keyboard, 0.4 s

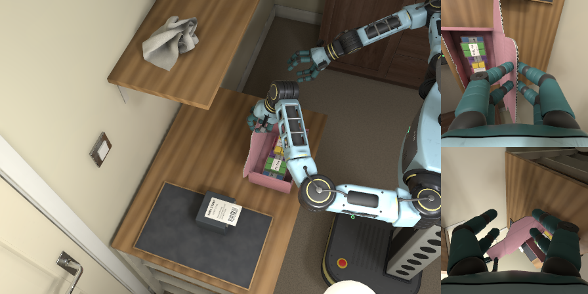R 193 1282 1071, -83 55 -7, 55 82 -13, 54, tips 19 -35 131, 19 35 131, -19 35 131, -19 -35 131. L 38 1218 797, -34 93 12, -87 -36 33, 0, tips 18 7 132, 19 -8 131, -19 -9 131, -19 8 132. Base. Camera 1517, -6 86 50, 100 7 0

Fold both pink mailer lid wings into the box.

L> d16 f11 s7 i6 j15 thumb 0 -7 -4 index 0 10 -6 middle 0 10 -6 ring 0 -10 -6
